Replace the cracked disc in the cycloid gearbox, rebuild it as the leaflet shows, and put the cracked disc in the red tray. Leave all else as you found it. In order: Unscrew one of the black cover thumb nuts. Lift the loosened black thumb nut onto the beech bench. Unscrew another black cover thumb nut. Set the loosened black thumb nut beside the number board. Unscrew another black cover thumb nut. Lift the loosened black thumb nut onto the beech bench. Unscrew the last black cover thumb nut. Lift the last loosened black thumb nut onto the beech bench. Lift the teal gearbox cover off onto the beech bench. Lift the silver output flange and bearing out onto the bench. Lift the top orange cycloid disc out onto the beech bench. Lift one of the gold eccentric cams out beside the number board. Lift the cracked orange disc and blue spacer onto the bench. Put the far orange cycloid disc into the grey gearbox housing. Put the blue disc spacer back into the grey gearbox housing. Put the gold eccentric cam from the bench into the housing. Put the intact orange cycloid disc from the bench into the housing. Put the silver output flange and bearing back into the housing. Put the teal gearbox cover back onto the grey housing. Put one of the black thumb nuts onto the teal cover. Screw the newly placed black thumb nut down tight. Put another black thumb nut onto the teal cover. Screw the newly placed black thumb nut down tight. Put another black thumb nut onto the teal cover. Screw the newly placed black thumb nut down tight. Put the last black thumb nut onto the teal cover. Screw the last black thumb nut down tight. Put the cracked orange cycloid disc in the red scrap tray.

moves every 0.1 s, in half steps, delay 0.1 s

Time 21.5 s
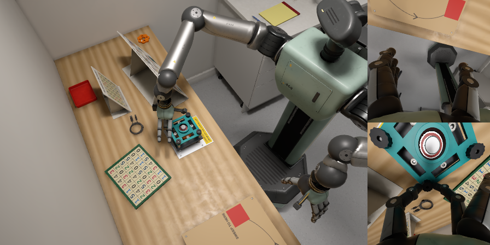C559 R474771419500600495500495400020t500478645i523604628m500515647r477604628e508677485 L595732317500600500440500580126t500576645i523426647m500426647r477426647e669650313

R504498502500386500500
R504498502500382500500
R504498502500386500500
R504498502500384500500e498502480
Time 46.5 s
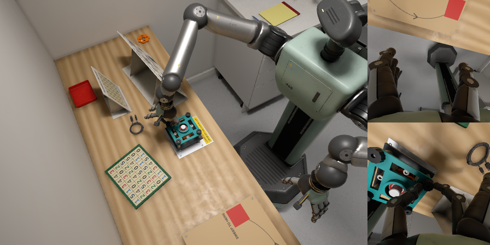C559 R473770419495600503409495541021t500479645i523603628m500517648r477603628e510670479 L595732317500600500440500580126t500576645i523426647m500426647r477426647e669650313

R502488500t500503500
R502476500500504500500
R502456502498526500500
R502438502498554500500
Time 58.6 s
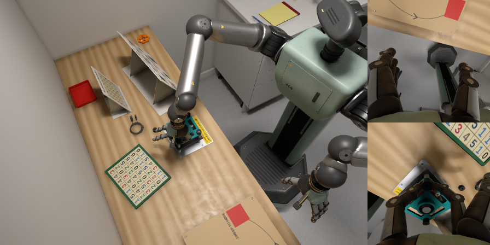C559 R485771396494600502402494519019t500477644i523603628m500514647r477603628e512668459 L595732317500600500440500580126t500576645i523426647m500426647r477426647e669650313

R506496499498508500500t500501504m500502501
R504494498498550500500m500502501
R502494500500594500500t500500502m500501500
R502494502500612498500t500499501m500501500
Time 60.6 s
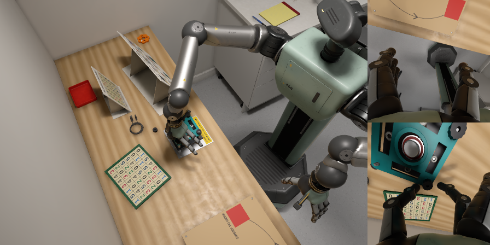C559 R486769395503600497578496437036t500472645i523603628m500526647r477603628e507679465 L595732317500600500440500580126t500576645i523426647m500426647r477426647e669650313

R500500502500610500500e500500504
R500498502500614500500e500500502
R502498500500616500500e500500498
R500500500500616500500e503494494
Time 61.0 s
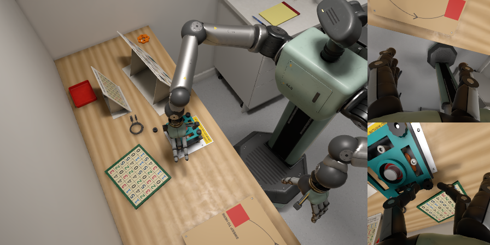C559 R486770395500600496504496400036t500472645i523603628m500526647r477603628e507679467 L595732317500600500440500580126t500576645i523426647m500426647r477426647e669650313

R500502502500618500500e501500492
R500502504500616500500e501502490
R502504504500612500500e503496486
R502504502500572500500
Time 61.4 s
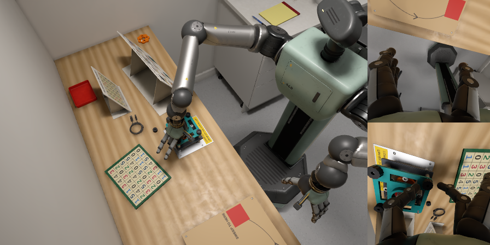C559 R485770395496600497426495433036t500472645i523603628m500526647r477603628e507679466 L595732317500600500440500580126t500576645i523426647m500426647r477426647e669650313

R502498500500528500500
R502498502
hold
hold
hold
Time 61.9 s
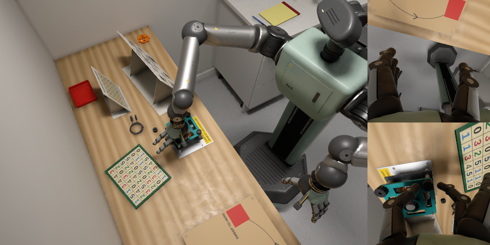C559 R485771395495600499408495460036t500472645i523603628m500526647r477603628e508678464 L595732317500600500440500580126t500576645i523426647m500426647r477426647e669650313

Rt500507500m500487500
hold
hold
hold
Rt500503500m500492498
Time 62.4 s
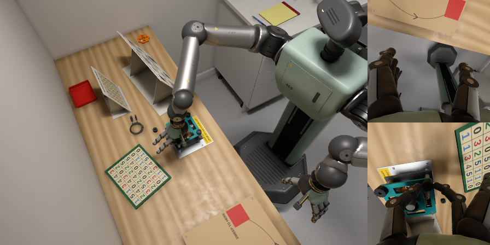C559 R485771395495600499409495460022t500477645i523603628m500517648r477603628e508678464 L595732317500600500440500580126t500576645i523426647m500426647r477426647e669650313

Rt500504500m500489497
Rt500506499m500486495
Rt500507499m500484494
Rt500508498m500483493
Rt500508497m500483492
hold
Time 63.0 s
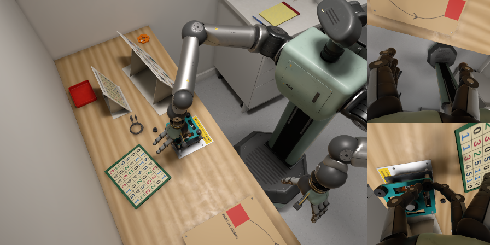C559 R485771395495600499409495460020t500478646i523603628m500515648r477603628e508678464 L595732317500600500440500580126t500576645i523426647m500426647r477426647e669650313

hold
R502498502498452500500
R502498500498404500500e504486502
R502498500498386502500
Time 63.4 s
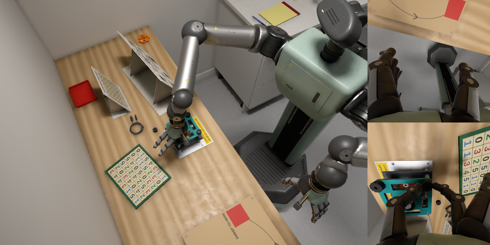C559 R485771395496600497420495440019t500478645i523603628m500515647r477603628e508678465 L595732317500600500440500580126t500576645i523426647m500426647r477426647e669650313

R504498502500382502500
R504498502500384500500e507482491
R504498502500384500500
R504498502500384500500e512476483
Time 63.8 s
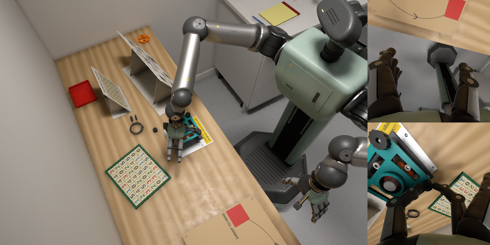C559 R486771395500600495494495400019t500478645i523603628m500515647r477603628e509674465 L595732317500600500440500580126t500576645i523426647m500426647r477426647e669650313

R504498502500382500500
R504498502500386500500
R504498504498386500500e506492480
R504498504498388500500e501504486
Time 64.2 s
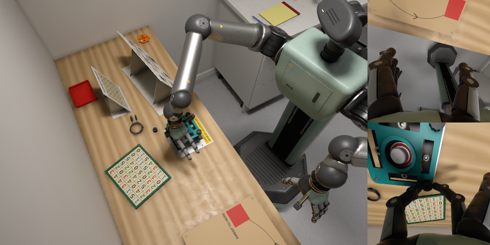C559 R486771395504600497573496431019t500478645i523603628m500514647r477603628e511669462 L595732317500600500440500580126t500576645i523426647m500426647r477426647e669650313

R502498504498390500500e497512486
R502498504500386500500e498514484
R502498504500384502500e500510482
R502498504500384502500e500510484
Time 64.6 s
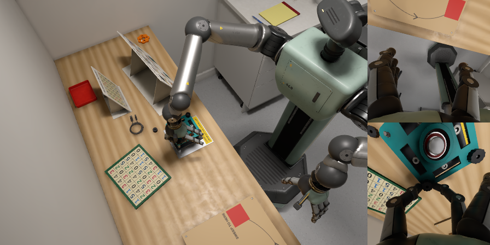C559 R486771395505600501600495508019t500478645i523603628m500514647r477603628e511670460 L595732317500600500440500580126t500576645i523426647m500426647r477426647e669649313

R500498504500384500500e501506484
R500498504500386500500e501504484
R500498504500384500500
R500498504500384500500e503500490
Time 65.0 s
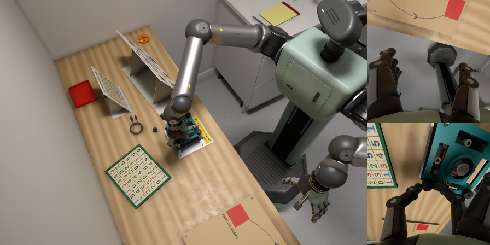C559 R486771396503600505558495581019t500477645i523603628m500514647r477603628e511671457 L595732317500600500440500580126t500576645i523426647m500426647r477426647e669649313

R500498502498384500500
R500498502498382500500e500502498
R500498502500382500500e500500500
R500498502500384500500e498504502
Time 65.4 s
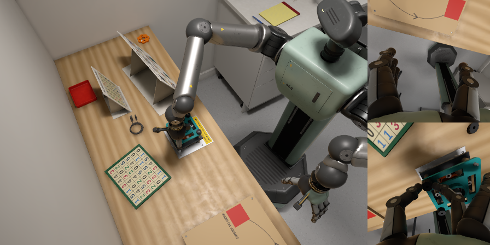C559 R486771396499600505476494597019t500477645i523603628m500514647r477603628e512670457 L595732317500600500440500580126t500576645i523426647m500426647r477426647e669650313

R500498500500382500500e495508508
R500498500498382500500
R502498500498386500500
R502498500500422502500
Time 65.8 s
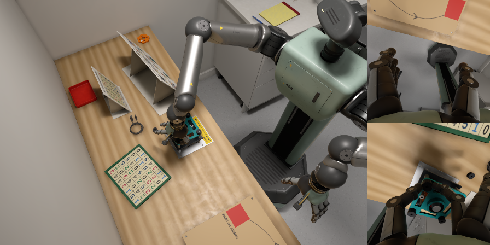C559 R485771396495600502410495543019t500477645i523603628m500514647r477603628e511670459 L595732317500600500440500580126t500576645i523426647m500426647r477426647e669650313

R502498500500470500500
R502498502500494500500
hold
Rt500501500m500499500
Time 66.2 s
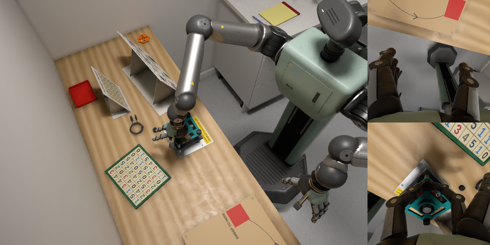C559 R485771395495600502402494521019t500477645i523603628m500514647r477603628e512668460 L595732317500600500440500580126t500576645i523426647m500426647r477426647e669650313

hold
R502498502500504500500t500500499m500499500
R502498502500540500500t500499500m500499500
R502496502500586500500m500500499
R502494504500610500500t500499500m500500499
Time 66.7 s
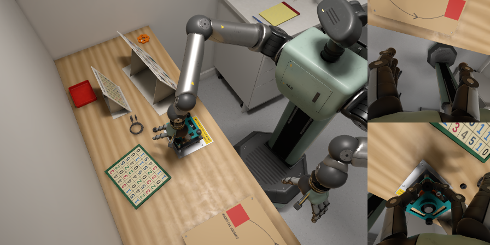C559 R485770395495600502406494533023t500476645i523603628m500516648r477603628e512669459 L595732317500600500440500580126t500576645i523426647m500426647r477426647e669650313

R502494504500614500500t500498500m500502499
R502496504500616500500t500494500m500507500
R504498502500618500500t500493500m500510500e495520489
R504498502502614500500t500495500m500508500e501506488
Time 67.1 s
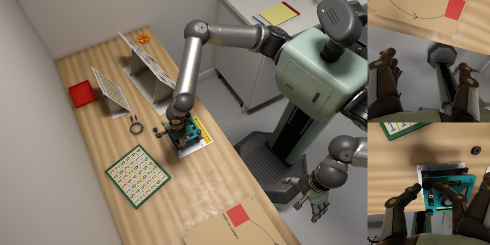C559 R485770396498600505462495592027t500474645i523603628m500518647r477603628e510674459 L595732317500600500440500580126t500576645i523426647m500426647r477426647e669650313

R504498500502616500500t500499500e501504490
R504498500500618500500t500501500e498506496
R504498502500618500500t500503500e498506502
R502498502500616500500e498506504
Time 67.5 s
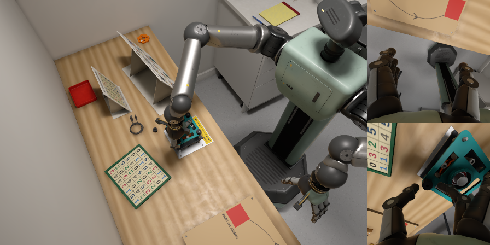C559 R486770396502600505546494589038t500470645i523603628m500526647r477603628e510675459 L595732317500600500440500580126t500576645i523426647m500426647r477426647e669649313

R502498500500616500500e495510506
R502498500500618500500e497504508
R502500500500618500500
R502498500500616500500
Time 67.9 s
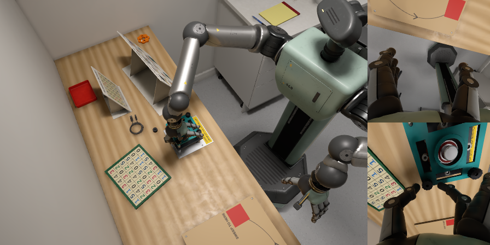C559 R486770395505600502598495522036t500472645i523603628m500526647r477603628e509676461 L595732317500600500440500580126t500576645i523426647m500426647r477426647e669650313

R500498500500614498500e497506512
R500498502500618500500
R500498500500618500500e495512512
R502500500500614500500e497506508
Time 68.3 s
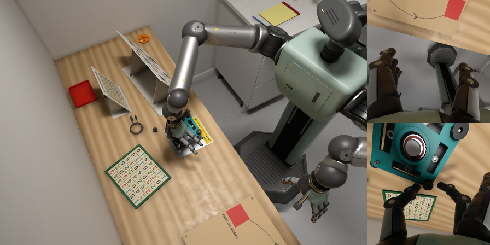C559 R486770395504600498579496439036t500473645i523603628m500526647r477603628e507678465 L595732317500600500440500580126t500576645i523426647m500426647r477426647e669650313

R500500502500610500500e500500504
R500498502500612500500e500502502
R500498500500616500500e500502498
R500500502500616500500e501498494
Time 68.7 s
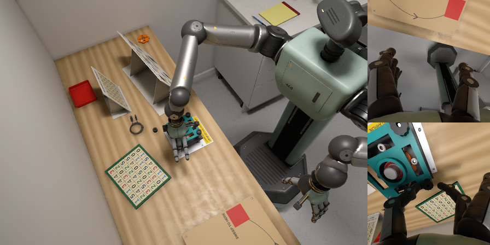C559 R486770395500600496506496400036t500473645i523603628m500526647r477603628e507679467 L595732317500600500440500580126t500576645i523426647m500426647r477426647e669650313

R500502502500616500500e501498492
R500504502500616500500e501500488
R502504504500616500500e503498486
R502502502500584500500
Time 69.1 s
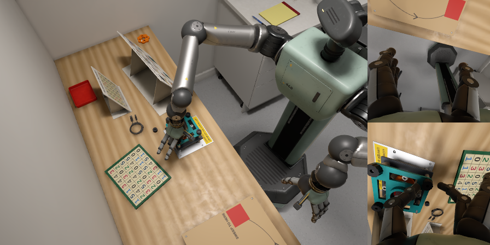C559 R485770395496600497429495430036t500473645i523603628m500526647r477603628e507679466 L595732317500600500440500580126t500576645i523426647m500426647r477426647e669649313

R502500502500536500500
hold
R500498502498500500500
hold
